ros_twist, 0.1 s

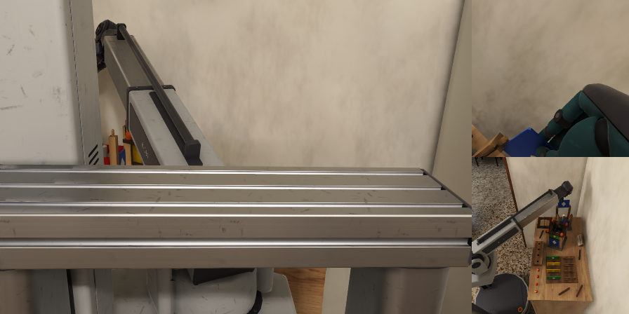R 750 384 1199, 2 -2 -100, 12 99 -2, 0, tips 15 39 122, 23 53 121, 6 53 123, -8 29 64, -17 31 56. Base. Camera -527 5 1492, 94 -6 -33, -5 -100 3

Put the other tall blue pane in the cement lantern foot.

twist: {linear: {x: 0.008, y: -0.001, z: -0.080}, angular: {x: 0.00, y: 0.00, z: 0.00}}
gripper: {position: 0.000}
thumb: {thumb_x: 0.000, thumb_y: 0.000, thumb_z: 0.000}
index: {index_x: 0.000, index_y: 0.000, index_z: 0.000}
middle: {middle_x: 0.000, middle_y: 0.000, middle_z: 0.000}
ring: {ring_x: 0.000, ring_y: 0.000, ring_z: 0.000}
little: {little_x: 0.000, little_y: 0.000, little_z: 0.000}
cmd_vel: {linear: {x: 0.000, y: 0.000}, angular: {z: 0.00}}
